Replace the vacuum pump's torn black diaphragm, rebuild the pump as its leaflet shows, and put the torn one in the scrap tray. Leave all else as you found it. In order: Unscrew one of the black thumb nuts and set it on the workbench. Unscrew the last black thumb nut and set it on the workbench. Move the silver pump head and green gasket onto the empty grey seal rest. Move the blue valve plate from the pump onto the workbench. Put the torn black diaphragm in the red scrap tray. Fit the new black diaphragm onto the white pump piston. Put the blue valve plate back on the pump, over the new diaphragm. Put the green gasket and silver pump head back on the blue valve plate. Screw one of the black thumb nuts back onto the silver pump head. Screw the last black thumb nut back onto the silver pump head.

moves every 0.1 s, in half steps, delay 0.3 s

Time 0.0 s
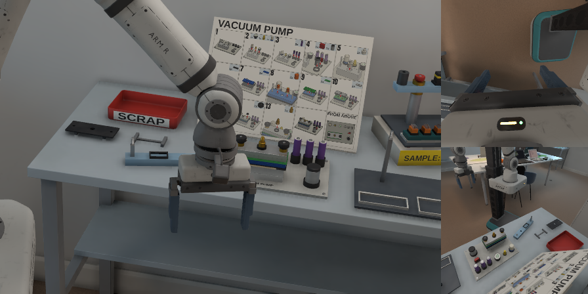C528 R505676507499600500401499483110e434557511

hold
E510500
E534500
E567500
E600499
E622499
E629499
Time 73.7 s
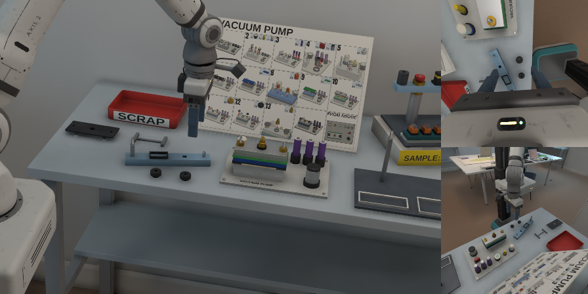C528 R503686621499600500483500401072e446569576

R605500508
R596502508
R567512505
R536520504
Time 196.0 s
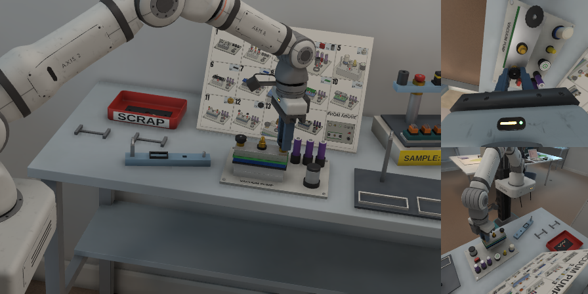C528 R548695622500600499500501600024e474599580

R498502501504622498500
R499502503504622498500
R499502503504622498500
R499502503502622499500
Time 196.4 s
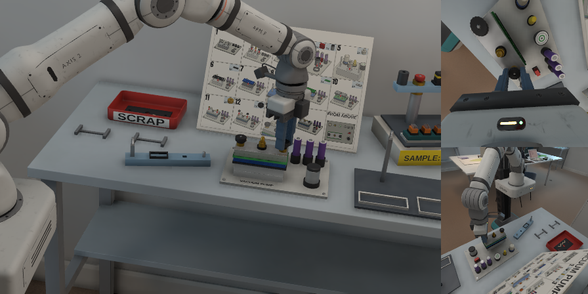C528 R548695622500600499578501563024e474599580

R501502502502622499500
R501502502502614499500
R501502502502574499500
hold
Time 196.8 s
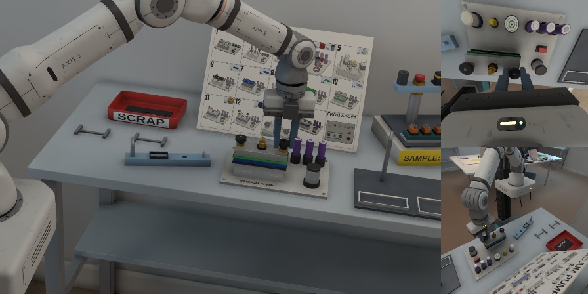C528 R548695622500600499598500480024e474599580

hold
R501502502502500499500
hold
R501502502502500499515
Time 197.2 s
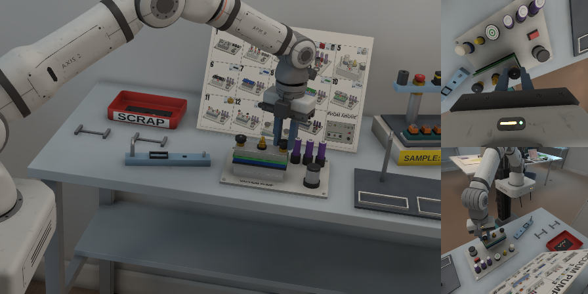C528 R548695622499600499586500449024e474599580

R501502502502498499511
R501502502502488499500
R501502502502448499500
R500498500499404498500
R499498498499382498500
R500498500500378500500
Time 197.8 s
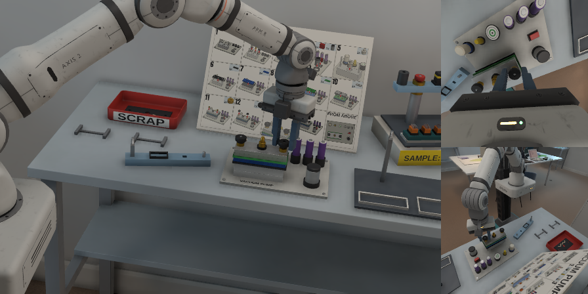C528 R548696622500600500590500455035e474599580

R500500500498378501500
R500500500498378501500
R500500500498378501500
R500498500500378500500
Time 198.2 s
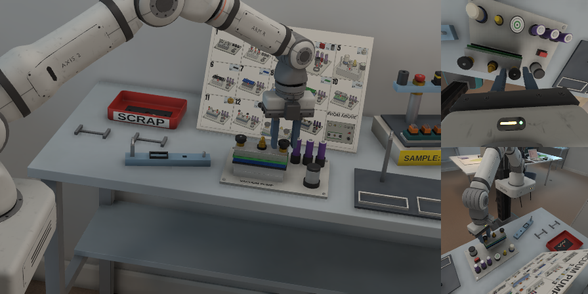C528 R548695622500600500593500537035e474599580

R500498500500378500500
R500498500499378498500
R500500500497378499500
R500500500498378501500
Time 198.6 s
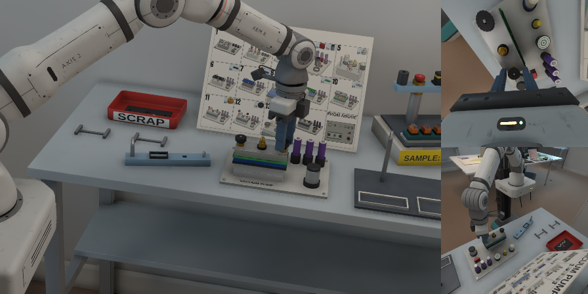C528 R548695622500600500530500595035e474599580

R500500500498378501500
R499498498500378500500
R499498498499378498500
R500498500497378499500
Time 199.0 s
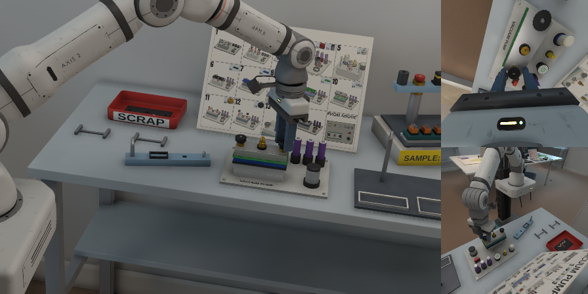C528 R548695622500600500445500584035e474599580

R500500500497378499500
R500500500498378501500
R500498500498378501500
R500498500500378500500
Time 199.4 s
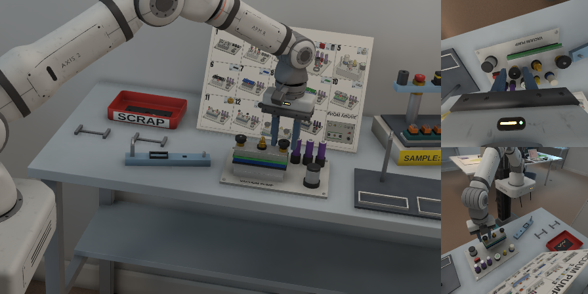C528 R548695622500600500401500510035e473598580

R500500500500378500500
R499500498499378498500
R500500500499380498500
R500498500498392501484
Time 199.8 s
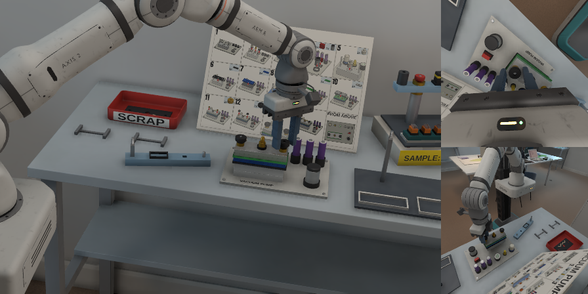C528 R548695622500600500429500429035e474599580

R500498500498432501500
R500500500500480500500
R500500500502542499500
R501500502502592499500
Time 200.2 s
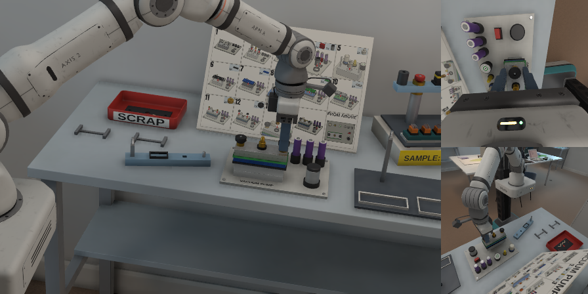C528 R548695622500600500502500400035e474599580

R501500502502618499500
R501500502502622499500
R501500502502622499490
R501500502502622499500
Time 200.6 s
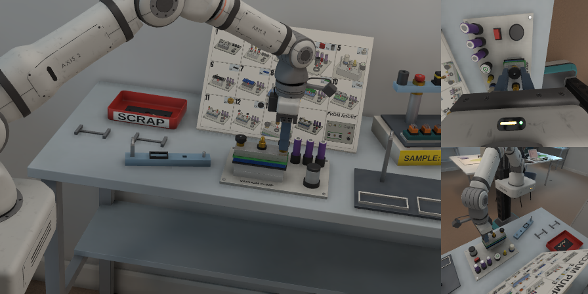C528 R548695622500600500464500407025e473599580

R501500502502622499500
R501500502502622499500
R501500502504624498500
R501500502504624498500
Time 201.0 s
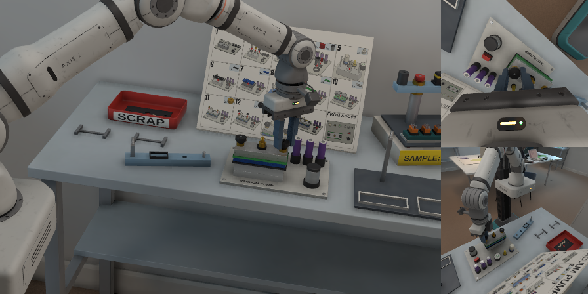C528 R548695622500600499405500469025e474599580

R501500502502622499500
R501500502502622499500
R501500502502622499500
R501500502502622499500
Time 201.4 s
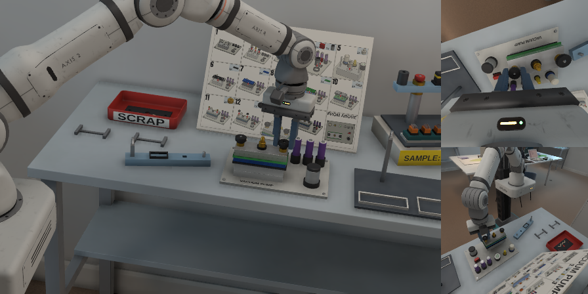C528 R548695622500600500416500555025e473599580

R501500502502622499500
R501500502502622499500
R501500502504622498500
R501500502504622498500
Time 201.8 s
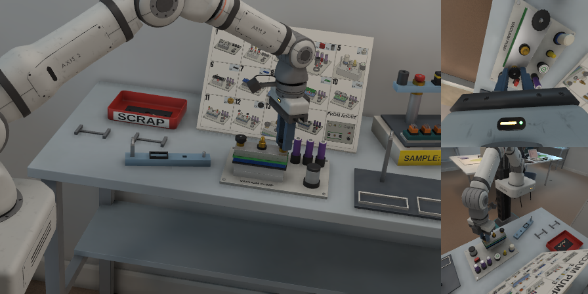C528 R548695622500600499489501599025e473599580

R501500502504622498500
R501500502504622498500
R501500502504624498500
R500500500502624499500
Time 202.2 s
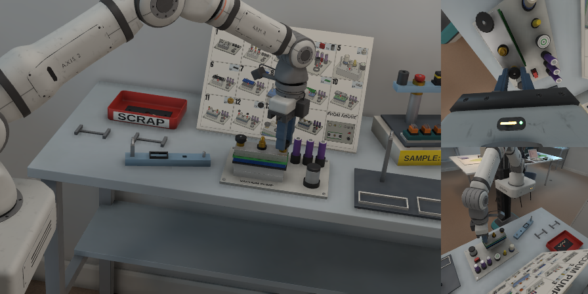C528 R548695622500600499570501571025e474599580

R500500500502622499500
R500500500502614499500
R500500500502572499500
R500500500500528500500
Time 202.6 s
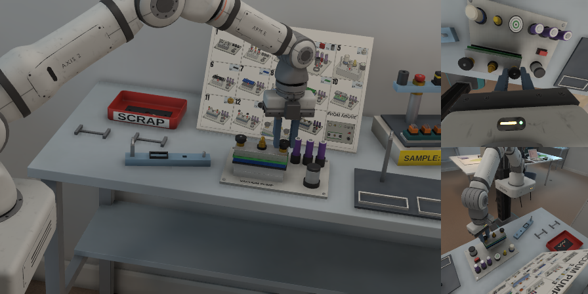C528 R548695622500600500600500490025e474599580

hold
hold
R500500500500498500515
R500500500500488500510
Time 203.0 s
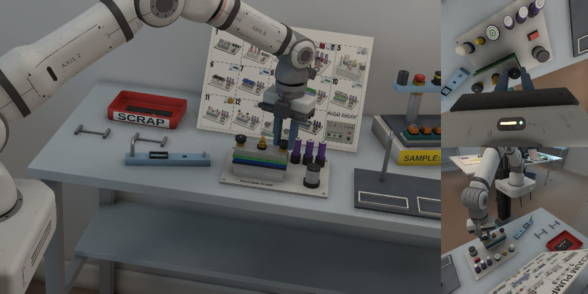C528 R548695622500600500586500449025e474599580

R500500500499448498500
R500500500499404498500
R500500500498382501500
R500500500498378501500
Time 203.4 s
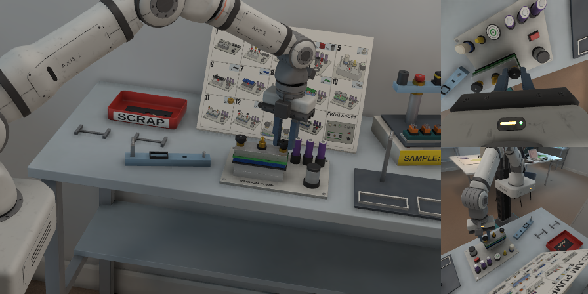C528 R548695622500600500593500463035e473598580

R500500500498378501500
R500498500500378500500
R500500500500378500500
R500500500499378498500
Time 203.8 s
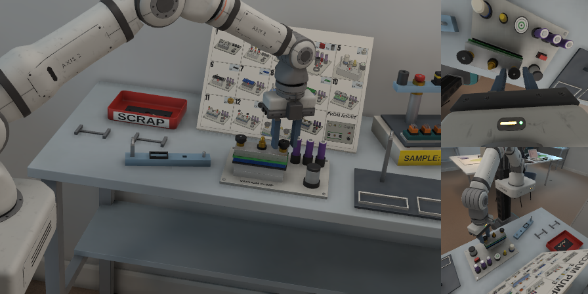C528 R548695622500600500588500547035e473599580

R500500500497378499500
R500498500498378501500
R500500500498378501500
R500500500498378501500
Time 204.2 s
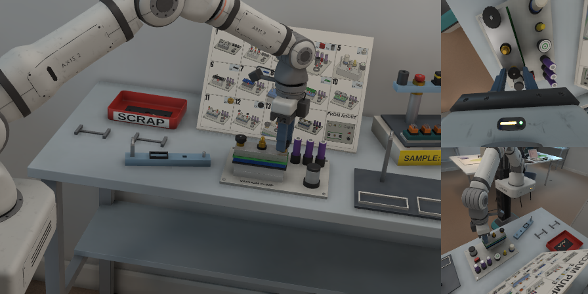C528 R548695622501600500519500598035e473598580

R498500501499378498500
R500500500500378500500
R499498498498378501500
R500500500497378499500
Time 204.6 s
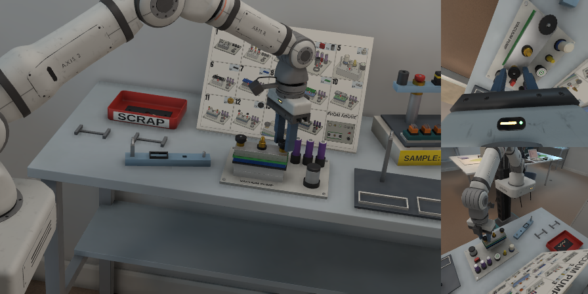C528 R548695622500600500436500577035e473598580

R500500500499378498500
R500500500500378500500
R502498499498378501500
R500500500497378499500
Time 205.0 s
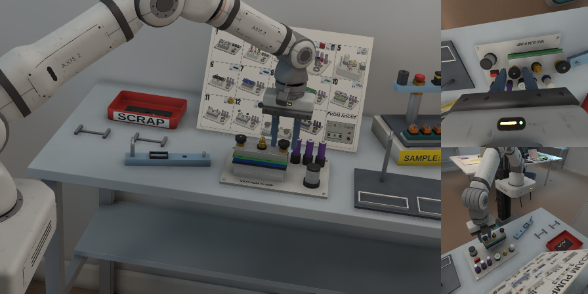C528 R548695622500600500400500499035e473598580

R498500501499378498500
R499500498500378500500
R502498499498382501500
R500500500497392499484
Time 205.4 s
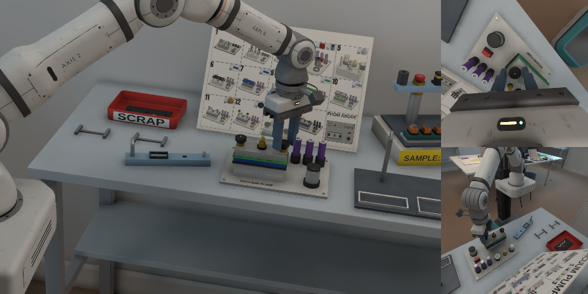C528 R548695622500600500429500429035e474599580

R498500501499430498500
R500500500500478500500
R502498499501542502500
R501500502502594499500
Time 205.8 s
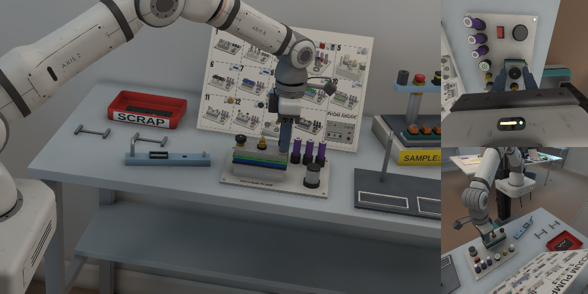C528 R548695622500600500505500400028e473598580

R501500502502620499500
R501500502502624499500
R501500502502624499490
R500500500502622499500
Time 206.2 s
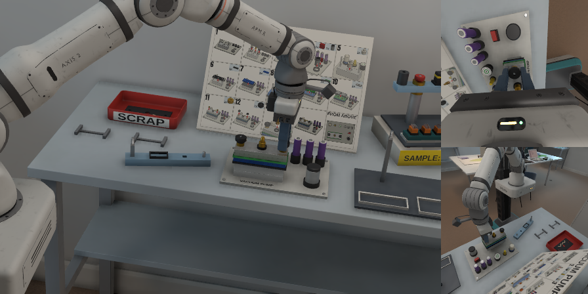C528 R548695622500600499464500407026e473599580

R500500500504622498500
R500500500504622498500
R500500500502622499500
R500500500502622499500
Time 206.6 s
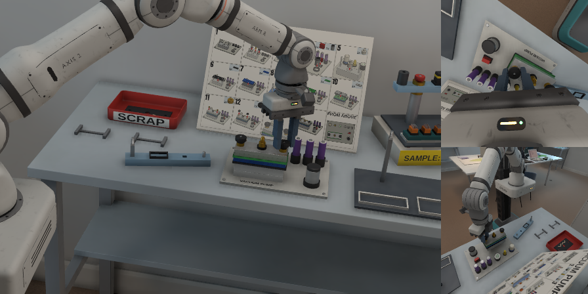C528 R548695622500600499402500480026e474599580

R500500500502622499500
R500500500502624499500
R500500500502624499500
R498500501502622499500
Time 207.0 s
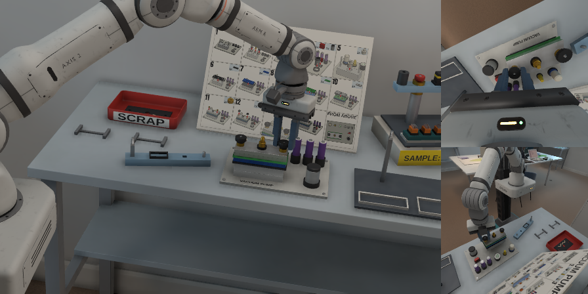C528 R548695622500600500422500563026e474599580

R498500501502622499500
R498500501502622499500
R498500501504622498500
R499500503504622498500
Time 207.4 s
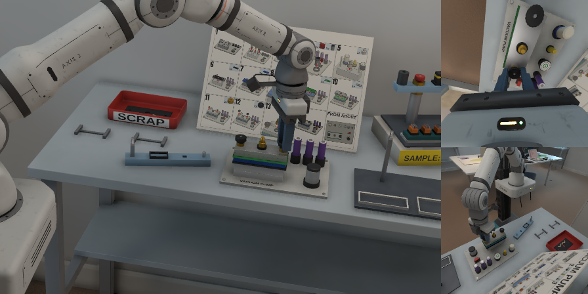C528 R548695622500600499500501600026e474599580

R499500503504622500500
R499500503504622500500
R499500503504622498500
R499500503504622498500
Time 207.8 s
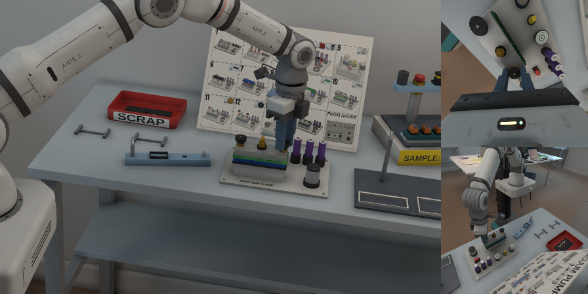C528 R548696622500600499578501563026e474599580

R499500503504622498500
R501500502502614499500
R501500502502574499500
hold
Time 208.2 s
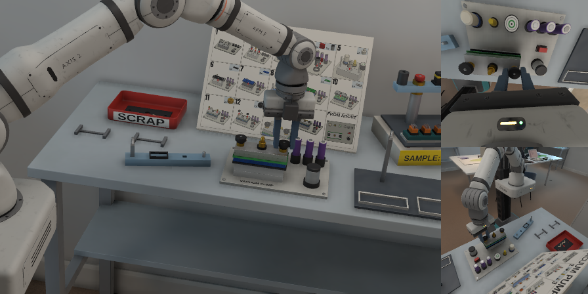C528 R548696622500600500598500480026e474599580

hold
hold
R501500502500498500515
R501500502500488500509
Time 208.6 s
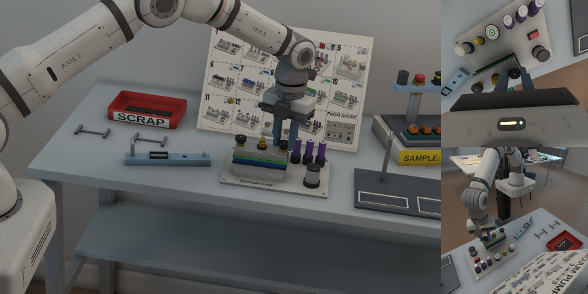C528 R548696622500600500586500449026e474599580

R501500502500448500500
R501500502499404498500
R500498500499382498500
R500498500500378500500
R500500500498378501500
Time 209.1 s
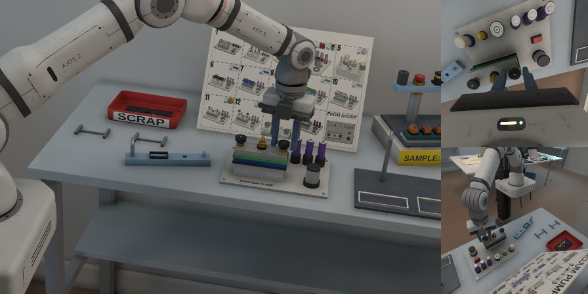C528 R548696622500600500599500483035e474599580

R500500500498378501500
R500500500498378501500
R499500498500378500500
R499500498500378500500
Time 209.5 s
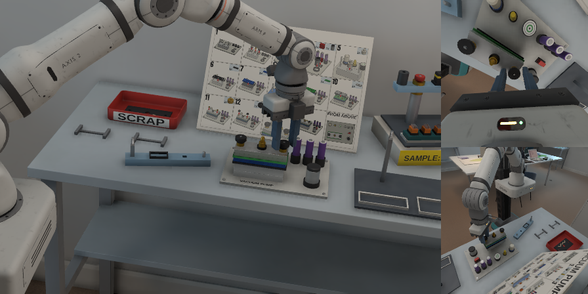C528 R548696622500600500576500565035e473599580

R500498500498378501500
R500500500497378499500
R500500500499378498500
R500498500500378500500
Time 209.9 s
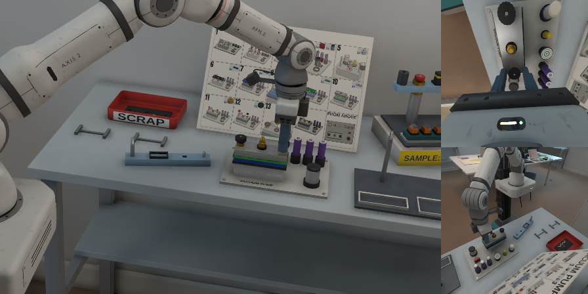C528 R548695622500600500497500600035e474599580

R500498500498378501500
R500502500497378499500
R500500500497378499500
R500498500498378501500
